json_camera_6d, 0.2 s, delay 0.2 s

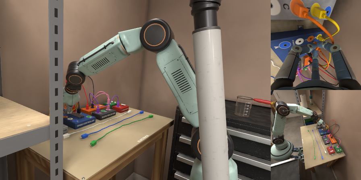R -340 93 880, -42 64 64, -40 -77 50, 6, tips 0 -7 144, 12 4 146, -12 5 146. Base. Camera 356, 8 -98 -19
{"arm": {"position": [-0.340, 0.093, 0.880], "rotation": [-0.815, 0.045, -0.578, -0.398, -0.770, 0.500], "gripper": 0.006, "thumb": [0.000, -0.007, 0.144], "index": [0.012, 0.004, 0.146], "middle": [-0.012, 0.005, 0.146]}, "base": [0.000, 0.000, 0.000]}

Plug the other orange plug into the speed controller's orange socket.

{"arm": {"position": [-0.341, 0.097, 0.880], "rotation": [-0.812, 0.022, -0.583, -0.397, -0.752, 0.526], "gripper": 0.000, "thumb": [0.000, 0.004, 0.139], "index": [-0.009, -0.004, 0.134], "middle": [0.007, -0.004, 0.134]}, "base": [0.000, 0.000, 0.000]}
